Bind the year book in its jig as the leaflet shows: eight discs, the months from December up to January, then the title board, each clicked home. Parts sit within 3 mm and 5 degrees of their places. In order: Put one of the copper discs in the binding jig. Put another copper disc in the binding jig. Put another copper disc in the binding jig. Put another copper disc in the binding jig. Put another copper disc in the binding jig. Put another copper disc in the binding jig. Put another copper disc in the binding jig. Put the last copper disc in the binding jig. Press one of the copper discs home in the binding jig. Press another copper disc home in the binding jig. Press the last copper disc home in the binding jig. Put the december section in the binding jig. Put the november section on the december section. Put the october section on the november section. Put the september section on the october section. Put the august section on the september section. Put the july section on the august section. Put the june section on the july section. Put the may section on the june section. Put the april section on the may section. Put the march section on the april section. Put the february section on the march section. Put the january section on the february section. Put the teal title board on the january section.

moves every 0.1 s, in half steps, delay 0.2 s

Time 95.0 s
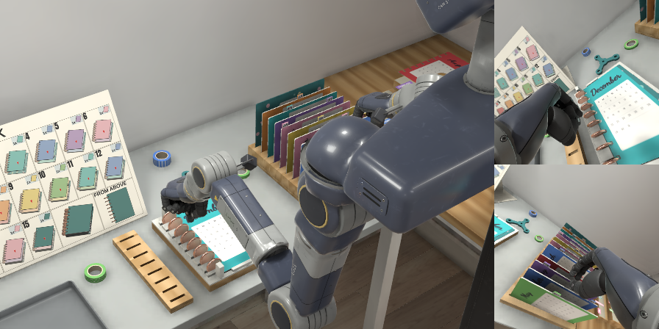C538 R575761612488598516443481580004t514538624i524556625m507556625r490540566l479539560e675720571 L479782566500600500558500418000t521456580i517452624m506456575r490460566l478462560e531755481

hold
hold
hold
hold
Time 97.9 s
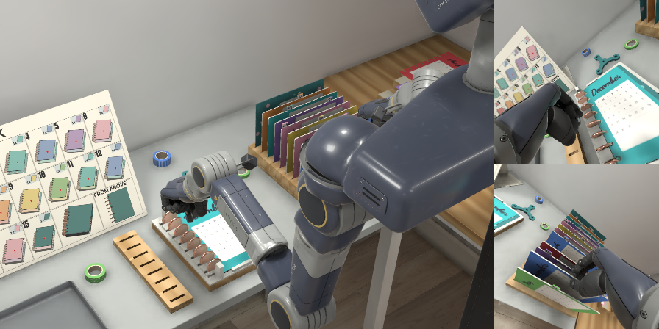C538 R577761612500600501442499582000t515541624i524552625m506552625r490540560l479540554e671712580 L479783566500600500558500418000t521456580i517452624m506456575r490460566l478462560e531755481

R493388489e485444537
R486396489497502497500e472442544
R473410486493508496500r499501499l500501499e453444552
R454438483484520495500e422452561
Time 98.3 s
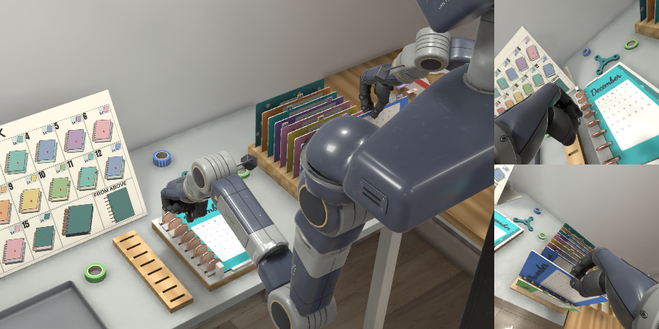C538 R575737610500600500443500582000t515541624i523552625m507552625r490541557l479541552e668700589 L479783566500600500558500418000t521456580i517452624m506456575r490460566l478462560e531755481

R438472481476532491500e393462562
R428494478472538487500r500501499e376474554
R425504475470542486500e375484540
R425512472470542489500e380498524
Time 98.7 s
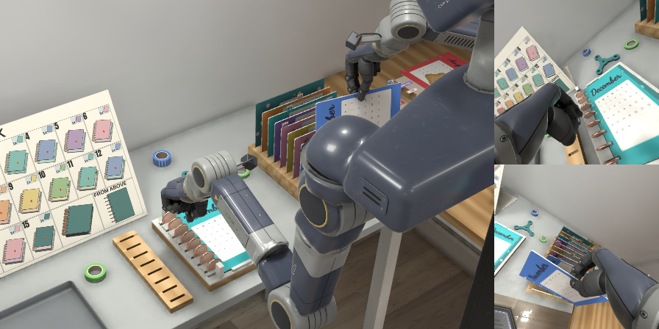C538 R562729606505598482462518591000t515541624i523552625m507552625r490542557l478542551e646691602 L479783566500600500558500418000t521456580i517452624m506456575r490460566l478462560e531755481

R427518472471540492500e397500512
R431528474467540496500e419496504
R432536478467542502500e434506498
R435544478468542505500e442532492
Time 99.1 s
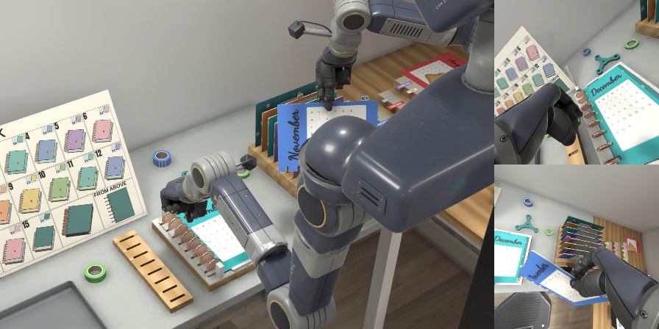C538 R545733599501590457494543590000t515541624i523552625m507552625r490542556l478542551e623690605 L478783566500600500558500418000t521456580i517452624m506456575r490460566l478462560e531755481

R436550477468542505500e450542488
R438552478468542505500
R442556479469542506500 L501498498
R448560481471542510500
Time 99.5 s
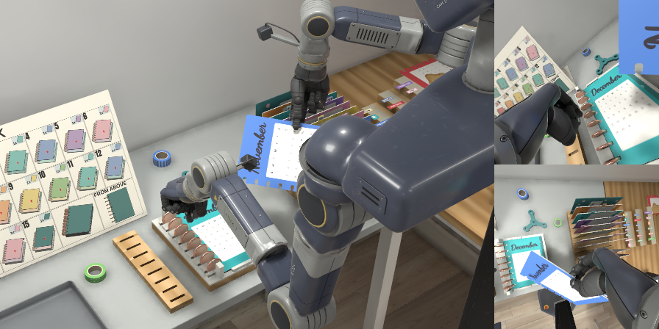C538 R530744594482577439520564574000t515541624i523552625m507552625r490542556l478542551e612698603 L479783566500600500558500418000t521456580i517452624m506456575r490460566l478462560e531755481

R457562483472540516500
R463566485474540520500
R466568485475542521500
R469570485475542521500
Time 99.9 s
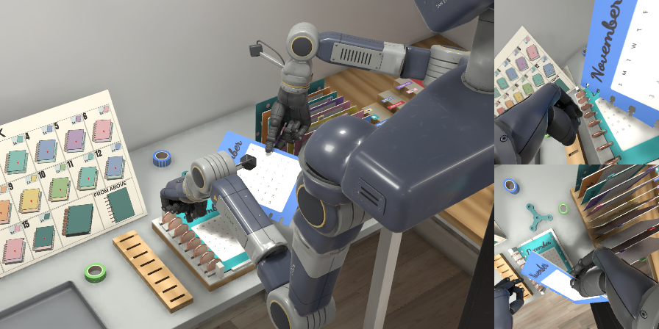C538 R518758590454559433532581549000t515541624i523552625m507552625r490542556l478542551e610713598 L479783566500600500558500418000t521456580i517452624m506456575r490460566l478462560e531755481

R470572486475542521500
R476568488480534518500
R485558490489522514500
R495538493496512507500
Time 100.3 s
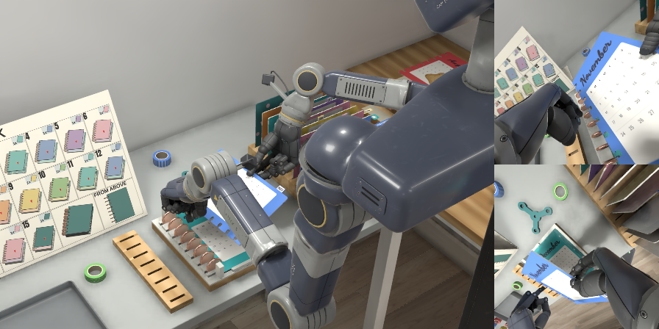C538 R510773588428538442530592524000t515541624i523552625m507552625r490542556l478542551e614728589 L479783566500600500558500418000t521456580i517452624m506456575r490460566l478462560e531755481

R500516497
R501502498500500500500
hold
hold
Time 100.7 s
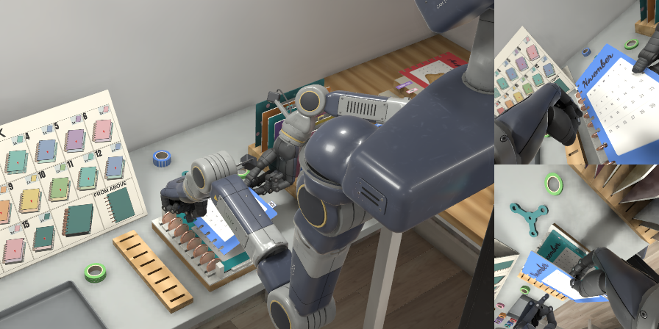C538 R509778587424535445528594520000t515541624i523552625m507552625r490542556l478542551e615732586 L479783566500600500558500418000t521456580i517452624m506456575r490460566l478462560e531755481

R500518497
R500538497
R503534497
R504520501
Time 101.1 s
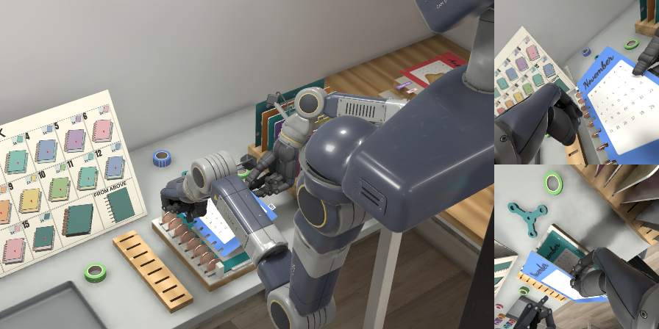C538 R509782587424535445528594520000t515541624i523552625m507552625r490542556l478542551e614733585 L479783566500600500558500418000t521456580i517452624m506456575r490460566l478462560e531755481

R503508503
R500502503
R499500502
R497498503
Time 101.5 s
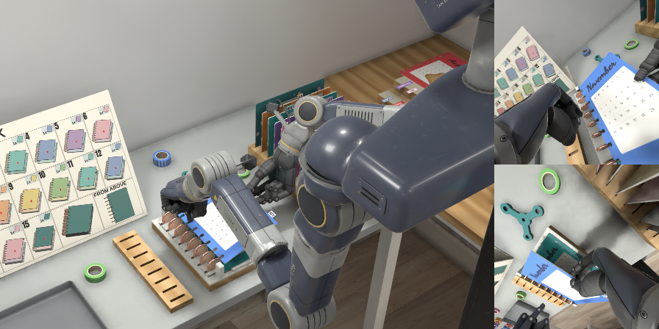C538 R509785588424535445528594520000t515541624i523552625m507552625r490542556l478542551e614734584 L479783566500600500558500418000t521456580i517452624m506456575r490460566l478462560e531755481

R497498503
R499500502
R503502497
R504504493e500498503 L503500500
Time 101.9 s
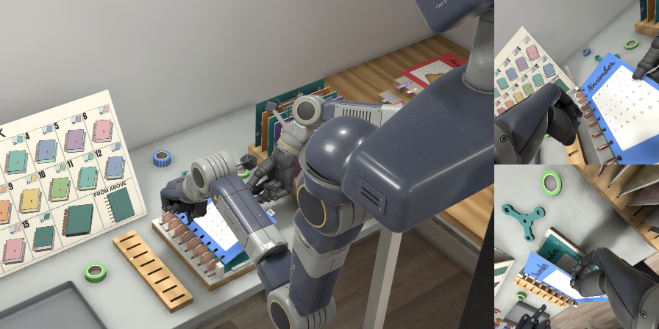C538 R508786589424535445528594520000t515541624i523552625m507552625r490542556l478542551e613733584 L479783566500600500558500418000t521456580i517452624m506456575r490460566l478462560e531755481

R502514491 L509506505
R499522494501500498500t501519492i499492497r500501500 L520512511502498501500
R500526497503498497500 L524518515
R503526500504500495500 L526520516
